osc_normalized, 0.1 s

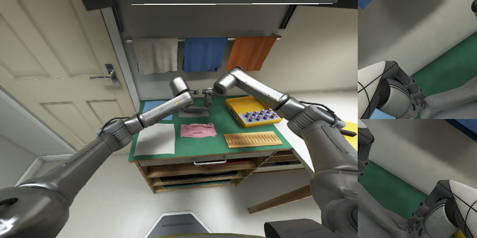R 733 -222 80, 3 6 -100, 100 -4 3, 0, tips 17 39 132, 25 49 134, 8 50 135, -11 52 132. L 748 -59 71, 3 -3 -100, -100 -3 -3, 0, tips 18 -49 132, 25 -61 137, 6 -57 135, -12 -51 132. Base. Head -4 45. Camera 138 -7 563, 70 -4 -72, -6 -100 0

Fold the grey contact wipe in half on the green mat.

[0.003, 0.000, -0.022, 0.000, 0.000, 0.000, 1.00, 0.000, 0.000, 0.000, 0.000, 0.000, 0.000, 0.000, 0.000, 0.000, 0.000, 0.000, 0.000, 0.000, 0.000, -0.019, 0.000, 0.000, 0.000, 1.00, 0.000, 0.000, 0.000, 0.000, 0.000, 0.000, 0.000, 0.000, 0.000, 0.000, 0.000, 0.000, 0.000, 0.000, 0.000, 0.000, 0.000]
